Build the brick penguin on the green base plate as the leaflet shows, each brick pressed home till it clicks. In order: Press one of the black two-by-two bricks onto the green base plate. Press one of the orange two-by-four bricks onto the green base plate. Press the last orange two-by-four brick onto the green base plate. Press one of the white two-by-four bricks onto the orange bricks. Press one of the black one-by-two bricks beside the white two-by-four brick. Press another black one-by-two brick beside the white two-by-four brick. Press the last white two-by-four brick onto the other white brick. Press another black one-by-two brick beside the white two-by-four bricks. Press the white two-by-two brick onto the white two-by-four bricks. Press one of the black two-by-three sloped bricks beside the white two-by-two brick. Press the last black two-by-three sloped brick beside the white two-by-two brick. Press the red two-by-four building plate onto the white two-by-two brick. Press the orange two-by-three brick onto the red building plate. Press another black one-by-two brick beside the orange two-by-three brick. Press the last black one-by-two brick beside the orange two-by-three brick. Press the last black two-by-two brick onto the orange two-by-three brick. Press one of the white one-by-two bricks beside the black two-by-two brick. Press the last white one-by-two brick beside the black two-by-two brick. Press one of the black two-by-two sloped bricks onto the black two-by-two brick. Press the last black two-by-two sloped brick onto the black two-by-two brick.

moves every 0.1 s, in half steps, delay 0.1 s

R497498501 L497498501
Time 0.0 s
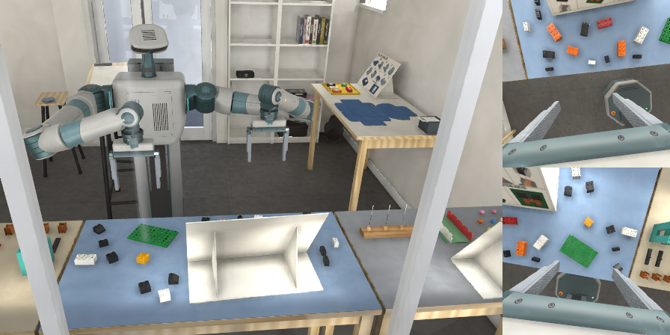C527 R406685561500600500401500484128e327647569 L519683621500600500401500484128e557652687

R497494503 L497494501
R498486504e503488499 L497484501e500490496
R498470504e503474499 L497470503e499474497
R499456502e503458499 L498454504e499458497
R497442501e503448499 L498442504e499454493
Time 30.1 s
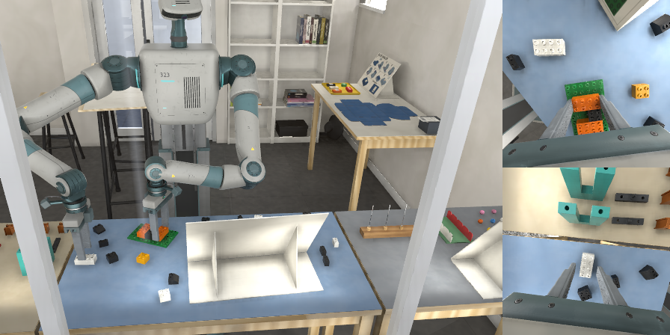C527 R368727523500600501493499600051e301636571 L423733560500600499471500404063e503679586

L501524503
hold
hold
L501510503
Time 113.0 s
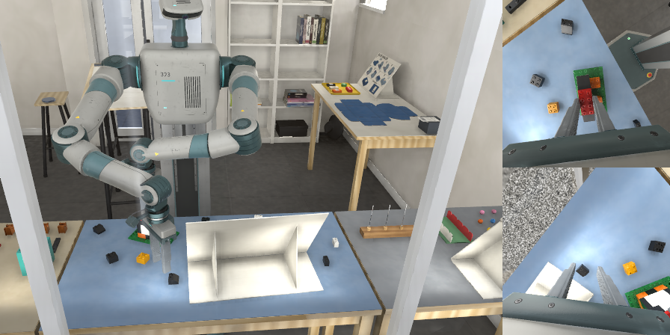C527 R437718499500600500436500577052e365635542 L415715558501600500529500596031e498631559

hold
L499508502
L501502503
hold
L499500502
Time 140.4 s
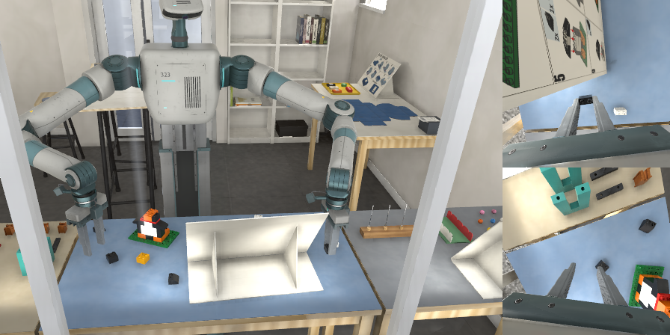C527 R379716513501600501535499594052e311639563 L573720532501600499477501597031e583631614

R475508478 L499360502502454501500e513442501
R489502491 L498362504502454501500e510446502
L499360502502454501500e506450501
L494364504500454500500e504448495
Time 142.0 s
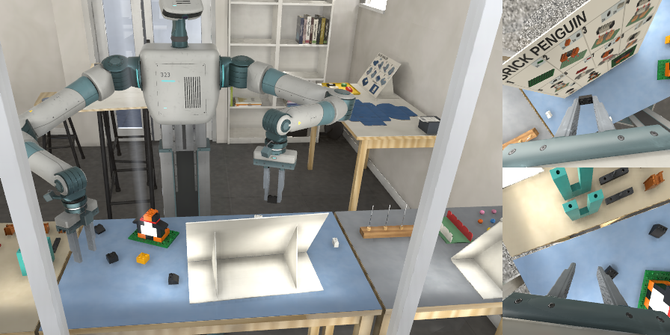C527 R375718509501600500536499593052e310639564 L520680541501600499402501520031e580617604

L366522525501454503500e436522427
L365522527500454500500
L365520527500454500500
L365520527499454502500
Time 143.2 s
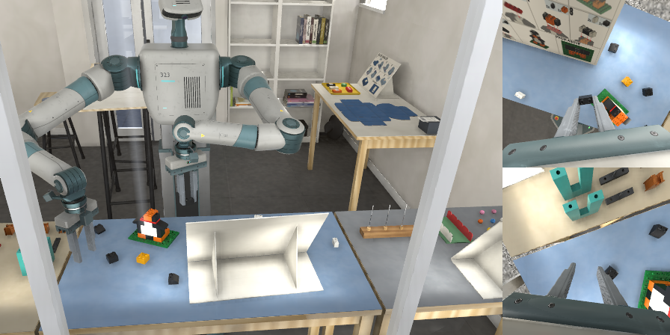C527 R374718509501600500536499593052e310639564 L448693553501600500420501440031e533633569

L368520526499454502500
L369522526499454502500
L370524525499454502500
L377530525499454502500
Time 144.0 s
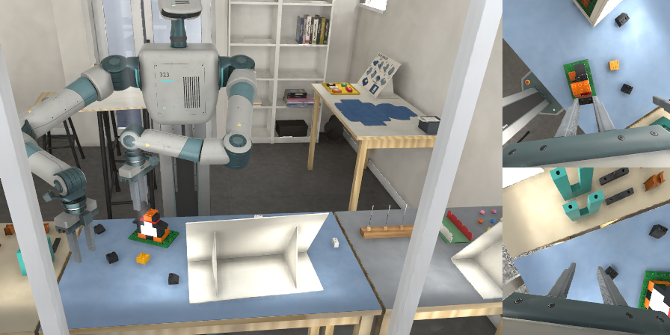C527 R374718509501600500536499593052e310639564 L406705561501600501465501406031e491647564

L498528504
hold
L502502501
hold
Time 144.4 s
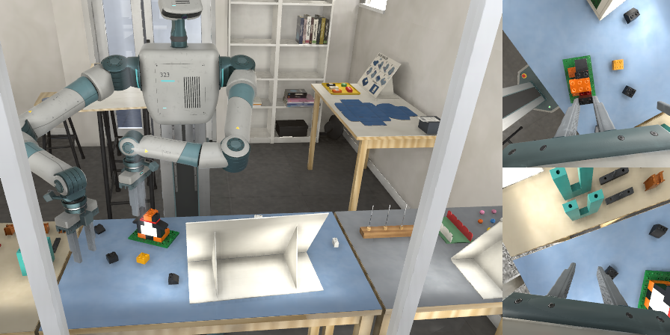C527 R375718509501600500536499593052e310639564 L405710561500600500470500404031e489650566

hold
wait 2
R504496502 L504498502
R505496502 L505498502
hold
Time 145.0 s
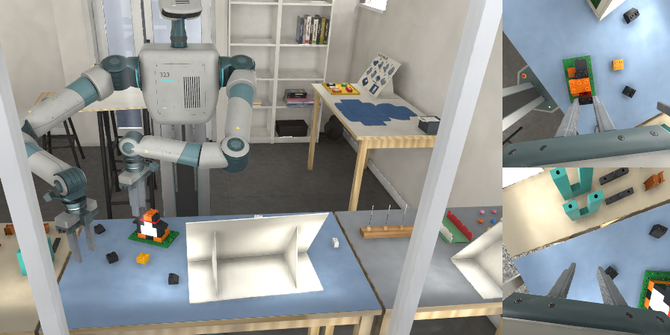C527 R375718509501600500536499593052e310639564 L405710561500600500470500404031e490650566

hold
L503498503
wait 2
L509504500
L514508498
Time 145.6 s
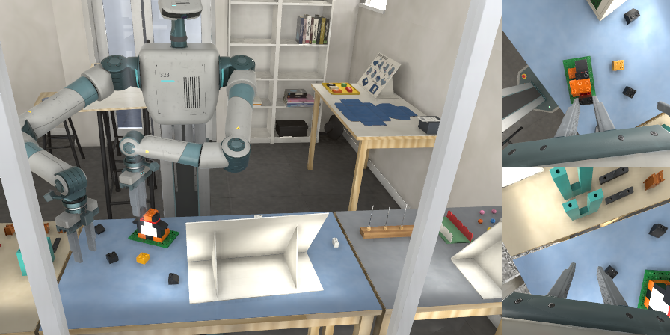C527 R375718509501600500536499593052e310639564 L406710561500600500470500404031e490650566

L515510496
L510508498
hold
L503502503
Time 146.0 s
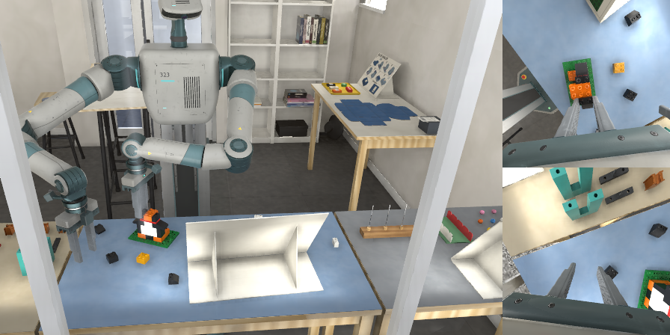C527 R375718509501600500536499593052e310639564 L408712560500600500470500404031e492651566

L501502503
L501506503
L501510503
L501518503
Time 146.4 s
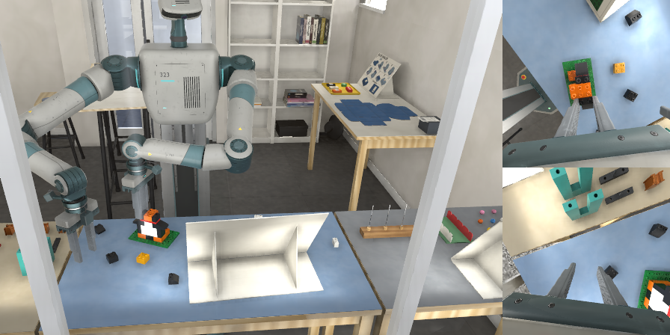C527 R375718509501600500536499593052e310639564 L408712560500600500470500404031e492652567

L501520503
L501522503500498500500
hold
hold
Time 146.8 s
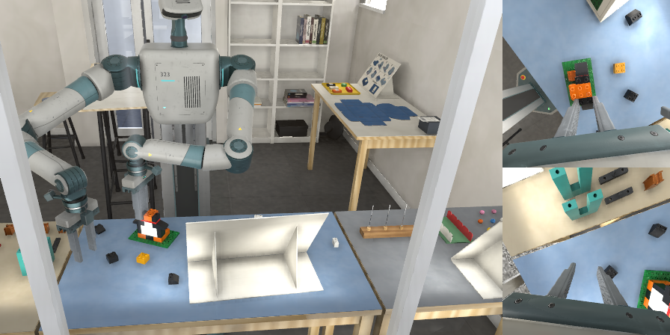C527 R375718509501600500536499593052e310639564 L408713560500600500470500404031e492652567

L504514502
R502498501 L503506503
L503504503
hold
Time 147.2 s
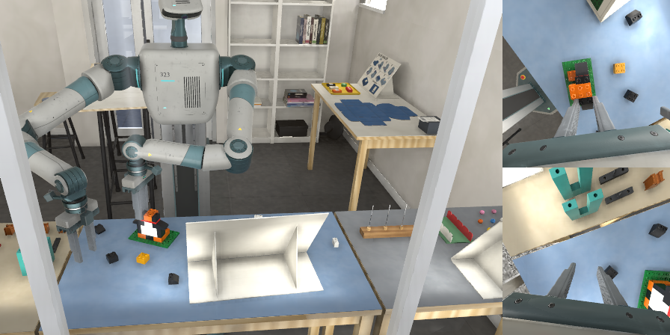C527 R375718509501600500536499593052e310639564 L408713560500600500471500404031e492652567

L501504503500500500500
hold
hold
L501504503500500500518
hold
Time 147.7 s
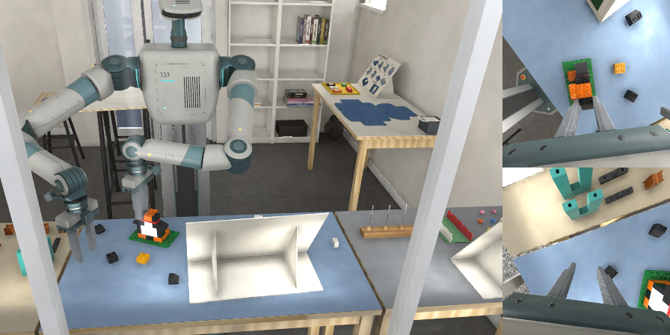C527 R375718509501600500536499593052e310639564 L408713560501600500471500404031e492652567

hold
hold
hold
hold
L504494502
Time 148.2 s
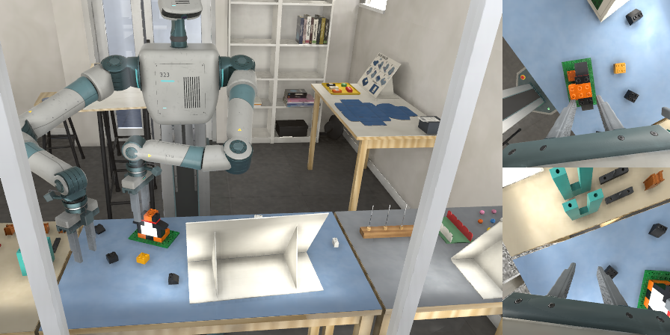C527 R375718509501600500536499593052e310639564 L408714560501600500471500404049e492653567

L502474501
R503500503499504502500 L508452501499498502500
R512502517499516502500 L539440502499496502500e539468487
R526506534501530503500 L578442502500494500500
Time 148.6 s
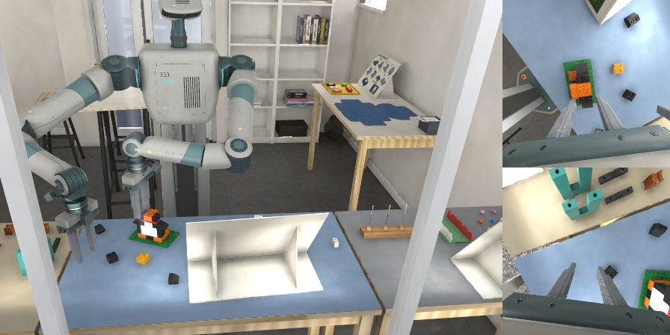C527 R375718509501600500538500593052e310639564 L408709560500600500471500404049e492651566

R543508555501540503500 L614460501500494500500
R555512567499544502500 L631478502502492501503
R555520569500544500500 L641494500502492501500
R548528564500544500500 L642498503503492499500
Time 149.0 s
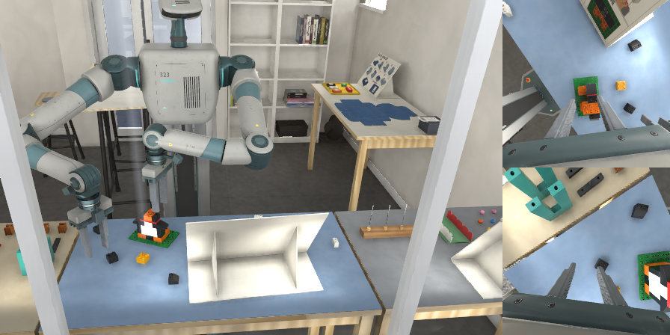C527 R383720518500600500558500581052e312642564 L428702560499600499475499403052e509647566

R536532547500544500500 L640502502501492498500e631490540
R524532530500540500500 L640506502501494498500e628486547
R510522516500528500500 L640510502501492498500e628486556
R506510507500514500500 L640512502501492498500e624488565
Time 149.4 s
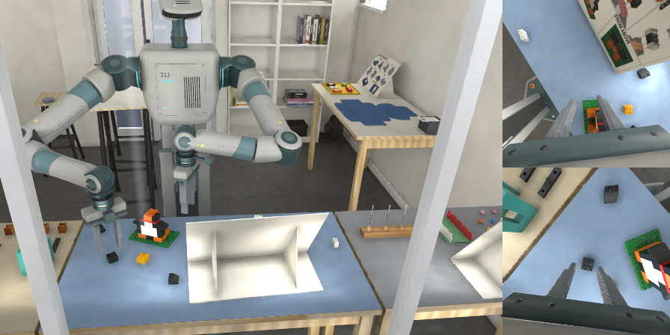C527 R388726526500600500577500563052e314648565 L452703559499600500480500402052e533647573

L640512502500492500500e618486573
R501498503 L641512500500494500500e614480578
L638512501500494500500
L640512502501492498500
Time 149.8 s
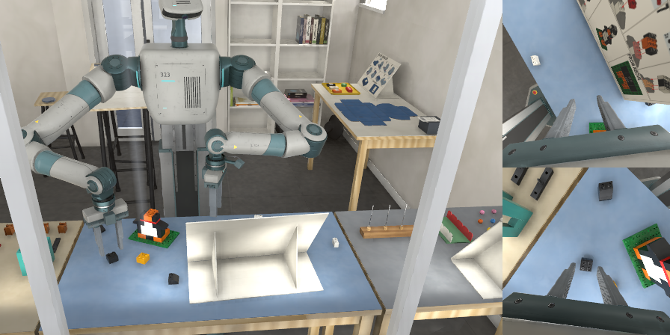C527 R389727526500600500580500561052e314649566 L477706559499600500484500401052e555644586

L638512501501492498500
L639510499501492498500
L639510499500492500500
L638512501498492499500
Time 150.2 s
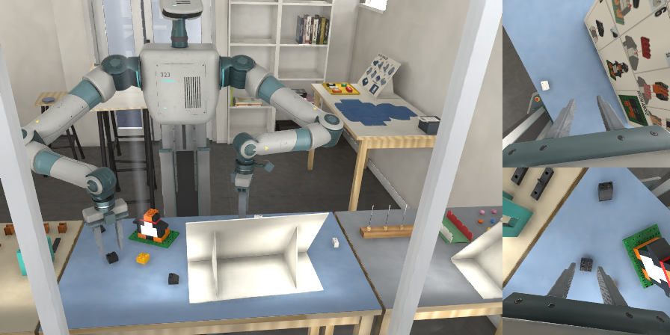C527 R389727526500600500579500561052e314649566 L502708559500600500489500401052e572640602

L639512504498492499500e561466585
L638512501498492499500
L638510501500492500500
L638510501501492498500
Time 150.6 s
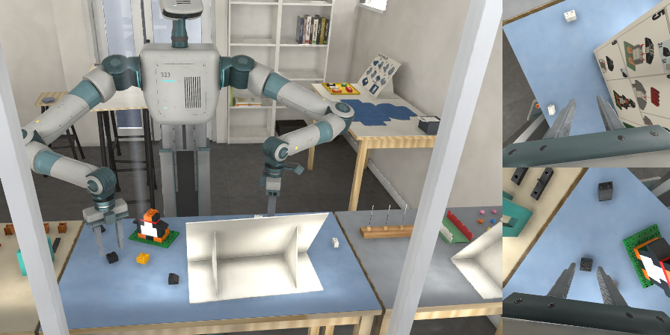C527 R389727526500600500579500561052e314649566 L526710559499600500494500400052e584634618

L638510501501492498500
L638510501499492497500
L638512501498494499500
L636512500498494499500e518478543
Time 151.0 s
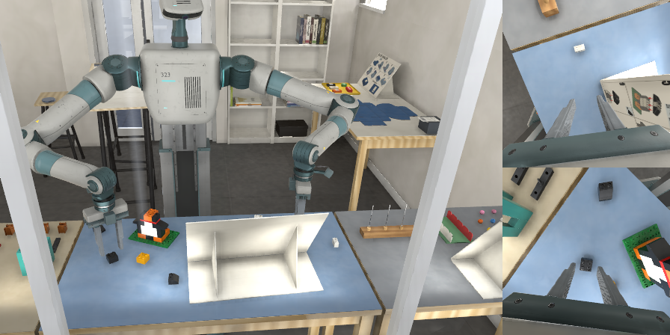C527 R389727526500600500579500561052e314649566 L551713559500600500499500400052e591630631

L634520499498492499500e512484532
L628530499500492500500e507492523
L614544501501492498500e501506512
L590554501501492498500e496514498
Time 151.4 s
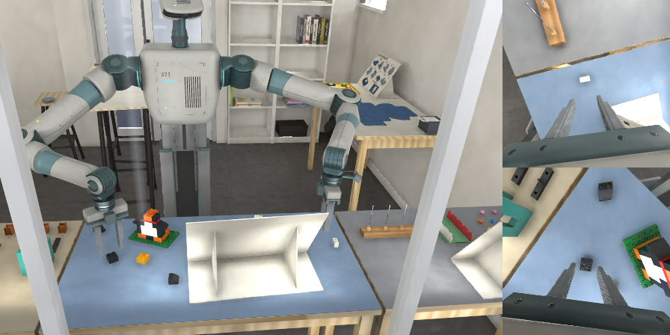C527 R389727526500600500579500561052e314649566 L575717558499600500503500400052e593627638

L558556502499492497500
L532550501499494497500
L513532501
L504514502
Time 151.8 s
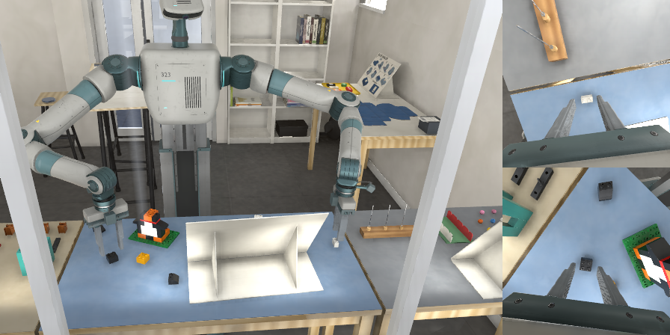C527 R389727526500600500579500561052e314649566 L585727558499600501507501400052e593629638

L499500502498498499500
hold
hold
hold
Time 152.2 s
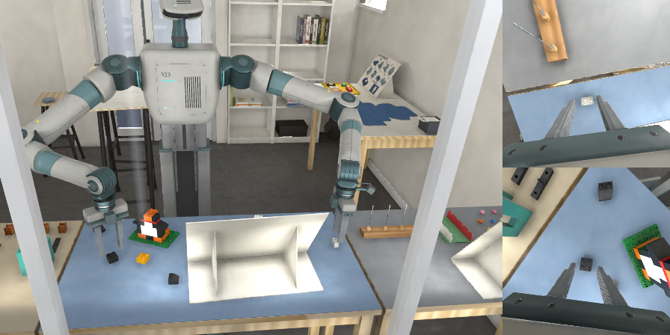C527 R389727526500600500579500561052e314649566 L586728558500600500508500400052e593630638

hold
R497500501 L496498500
R495500502 L494496499
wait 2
R497500501
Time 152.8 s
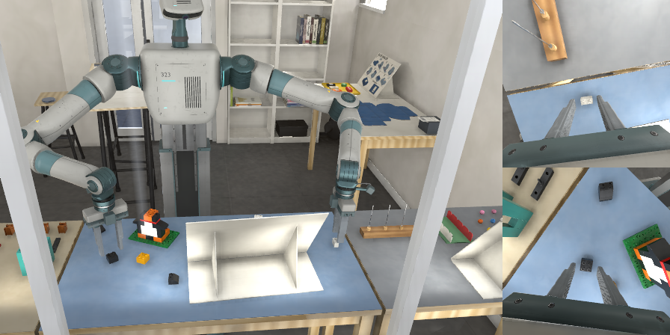C527 R389727526500600500579500561052e314649566 L585728558500600500508500400052e593630638

hold
hold
R498514504
R498528504499502497500
R498536504
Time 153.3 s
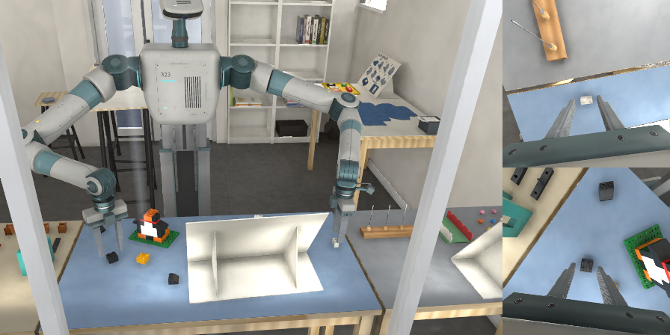C527 R388728526500600500580500561052e314649566 L585728558500600500508500400052e592630638

R497534501
R499524502500500500500
R499516502
hold
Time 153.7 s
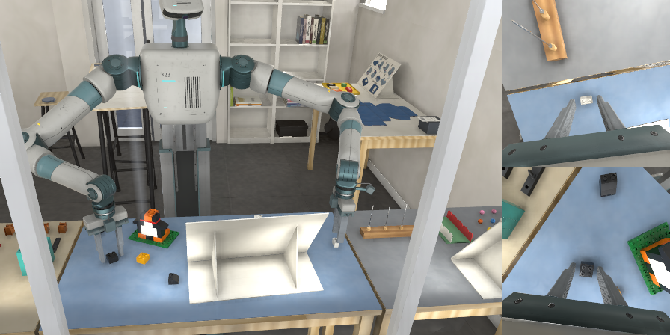C527 R388734527500600500580500560052e314652567 L585728558500600500508500400052e592630638

hold
hold
R499498502500500500460
R497498501500500500460
R499498502500500500460
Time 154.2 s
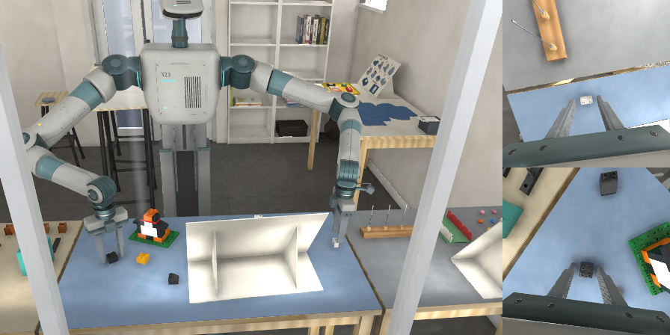C527 R388735527500600500580500560038e315653567 L585728558500600500508500400052e592630638

R497498501500500500469
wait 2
R499486502
R499466502498498499500
R505436509498490499500
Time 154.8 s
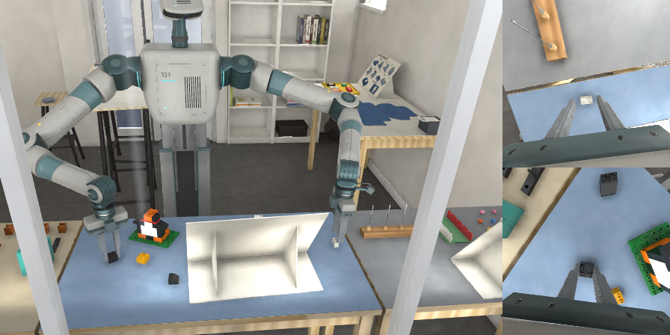C527 R388733527500600500580500560030e315652567 L585728558500600500508500400052e592630638

R516412523500480500500
R530398540502472501500
R544394553502468501500 L499498502
R553396563502466501500
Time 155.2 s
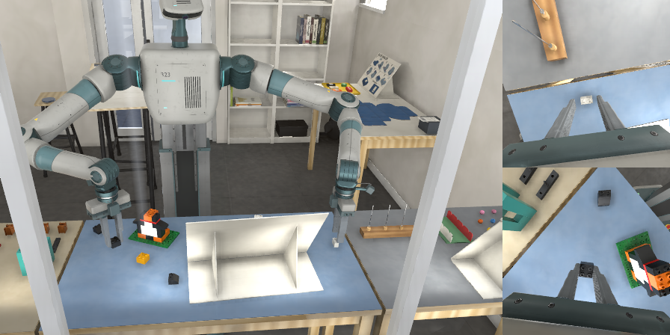C527 R392718531500600499572500569030e313647565 L585728558500600500508500400052e593630638

R556398569502466501500e531464461
R563414575502468501500e543470458
R570442582503468499500
R571476585503466499500
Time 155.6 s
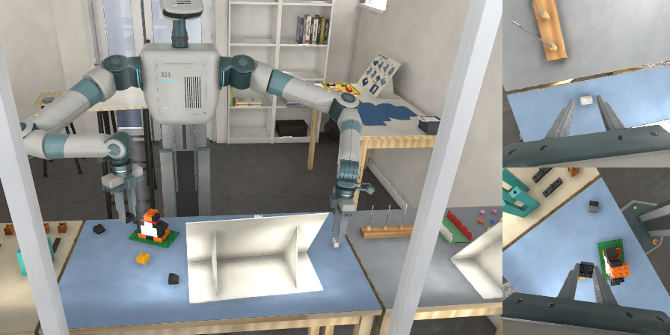C527 R403702542500600499556501583030e318641559 L585728558500600500508500400052e592630638

R567500579502466501500
R553514563500466500500
R535522544500468500500
R517522525501474498500
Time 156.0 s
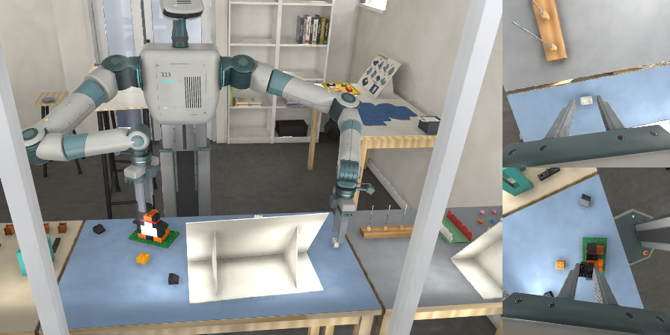C527 R414702555500600500538500593030e329643554 L585728558500600500508500400052e592630638

R508514512501484498500
hold
hold
hold
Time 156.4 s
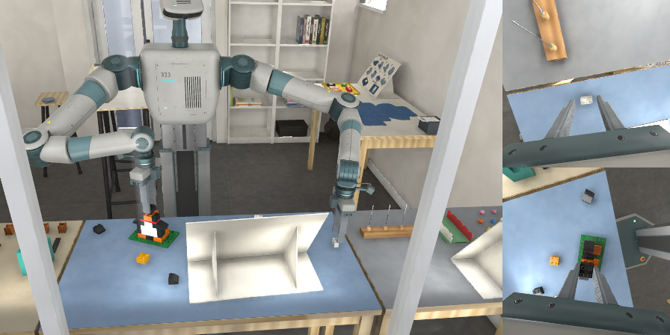C527 R416704557500600500529500596030e331645554 L585728558500600500508500400052e592630638

R496504505
R493508506500502500500
R491512505
R494510504
R497508503
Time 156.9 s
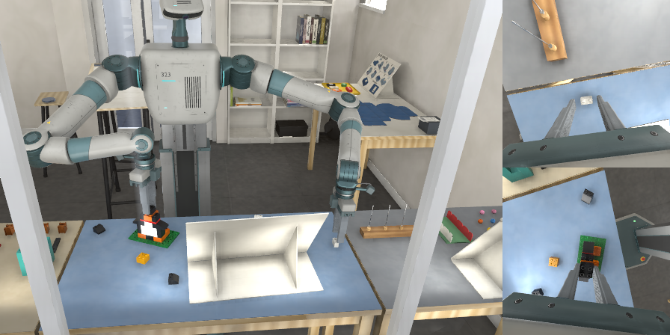C527 R415706558500600500530500595030e331646555 L585728558500600500508500400052e592630638

R497506501
hold
R496504500
R496504498
R499504497
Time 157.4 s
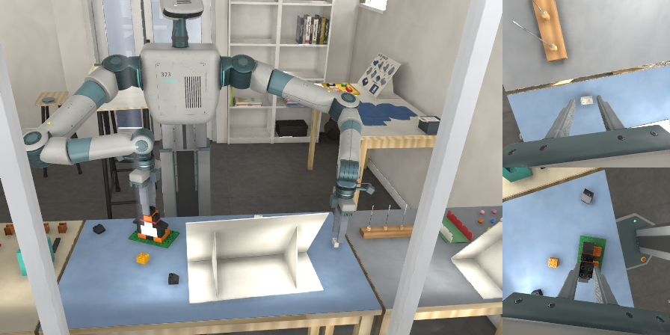C527 R415706558500600500530500595030e330647555 L585728558500600500508500400052e592630638

R501504498
R502504501
R500504504
R499504506
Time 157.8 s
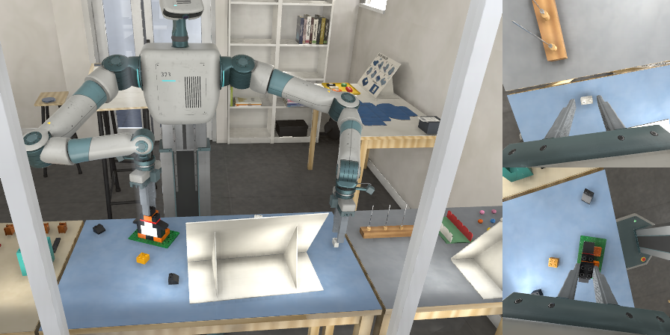C527 R415707558500600500530500595030e331647555 L585728558500600500508500400052e592630638

R498510505
R497516503
R497522503
R497522503
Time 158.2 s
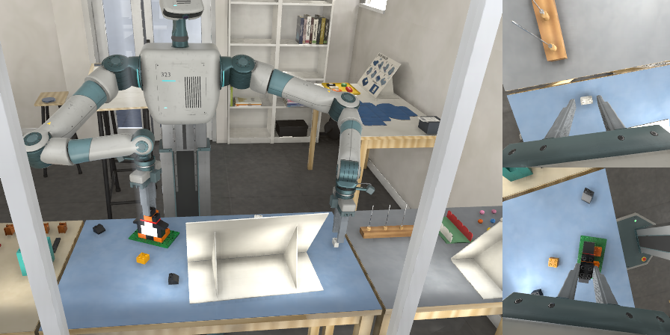C527 R415707558500600499530500595030e331647555 L585728558500600500508500400052e592630638

hold
hold
R497512503
R497504503
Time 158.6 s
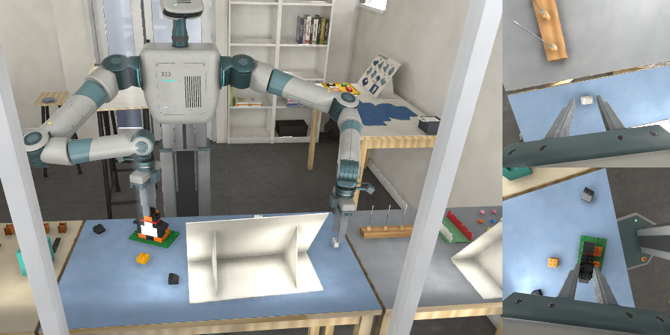C527 R415708558500600499530500595030e330647555 L585728558500600500508500400052e592630638

hold
R497502503
hold
hold
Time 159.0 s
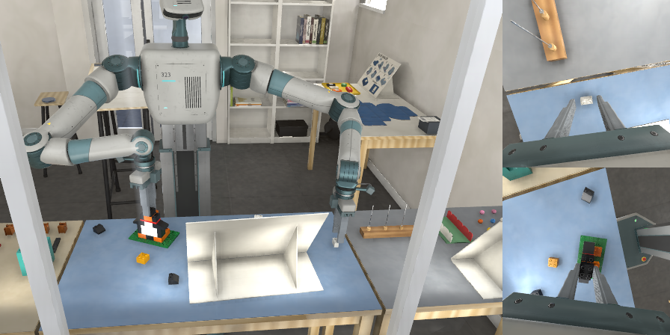C527 R415707558501600500530500595030e330647555 L585728558500600500508500400052e592630638

hold
R497502503502500501518 L499512502501502498500
L499528502
L499538502
R497496501 L497536501
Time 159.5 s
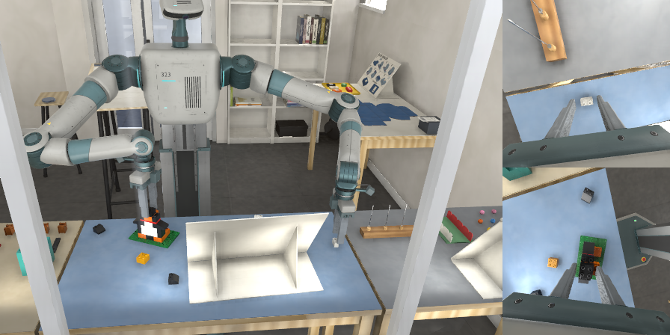C527 R415708558500600500530500595048e330647555 L586730558500600500508500400052e592631637

R497478501500498500500 L499526502
R493456501500494500500 L497514501498500499488
R465442495500480500500 L499504502
R430440490500466500503 L498500504500500500460
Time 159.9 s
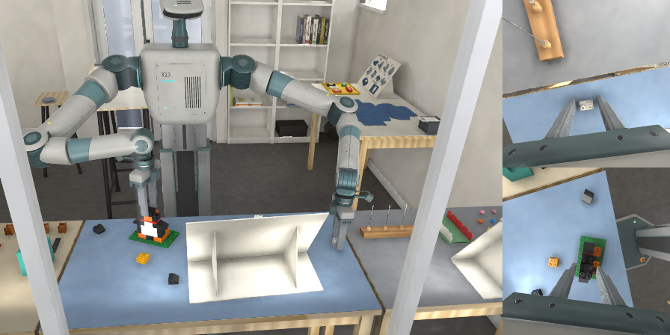C527 R415705558500600500529500596048e330646554 L586735558500600500507500400045e591634636

R396454483500458500500 L498496504500500500460
R379468480500456500500
R371480479500456500500 L497496501
R371484479502454501500
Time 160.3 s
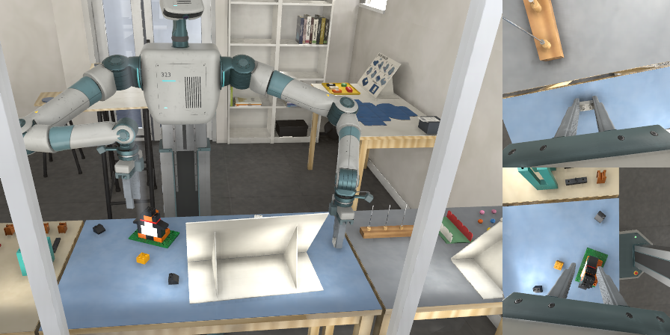C527 R400696555500600500506500600051e315636559 L586735558500600500507500400031e591634636

R371486479502454501500
R371486479500456500500 L499494502
R371486479500456500500e408448588 L499476502
R373486480500454500500e419448586 L493452501500502500500
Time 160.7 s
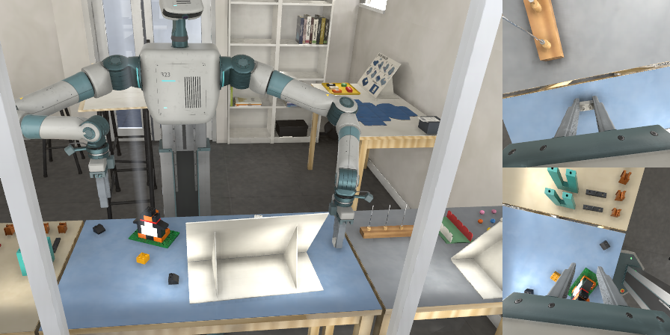C527 R377694551500600501478499598051e295628574 L586735558500600500507500400031e591634636

R384486480500454500500 L470434499500504500500
R398488482500454500500 L441426500500506500500
R419490485500456500500 L408438500500508500500
R439492490499458502500 L388452500502508501500
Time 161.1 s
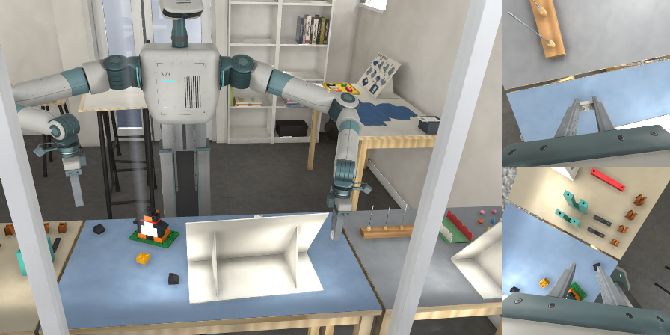C527 R357691547501600501452500588051e282620589 L581726558500600500506500400031e592630638

R465496495499470502500 L373466499502508501500e491504467
L370472500502508501500e486510458
R497498501 L368472500500508500500e484508453
R499498502 L370472500501508503500
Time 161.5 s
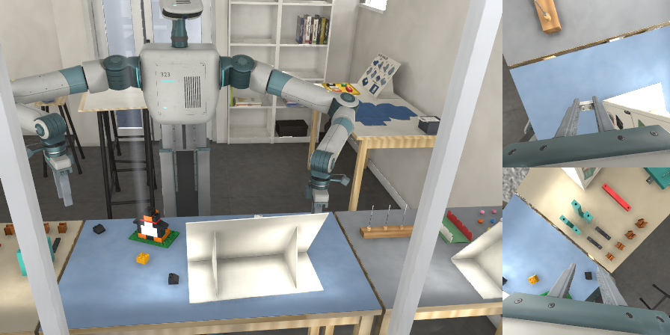C527 R349691546500600501436499577051e279618594 L560719557501600500500500400031e591630634

L368472500501508503500
L370474500501508503500
L368474500500508500500
L370474500500508500500
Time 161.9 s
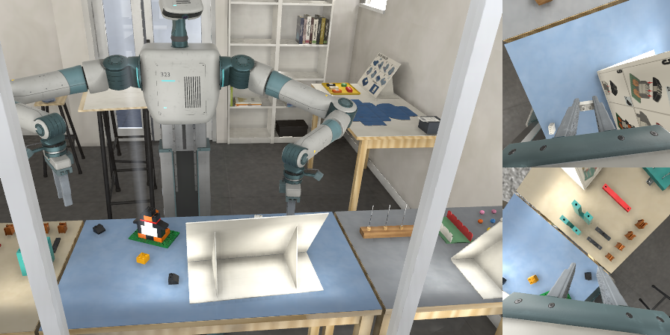C527 R348691546500600501436499577051e279617594 L537714557500600500496500400031e587633624

L370474500500508500500e450520416
L370474500500508500500
L371474499500508500500
L370474500502508501500
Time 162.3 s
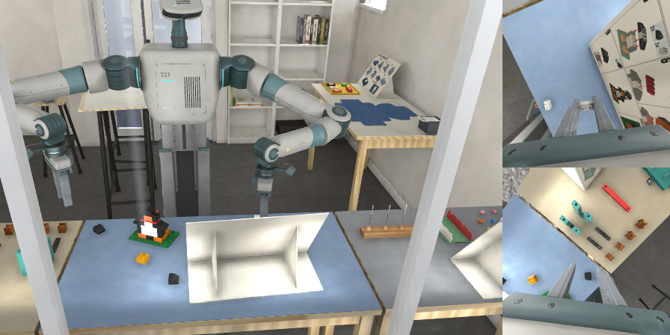C527 R348691546500600501436499577051e279618594 L514709557501600500491500400031e579637610

L370472500501508503500
L370472500499508502500e417514412
L370474500499508502500e410510413
L370474500500508500500
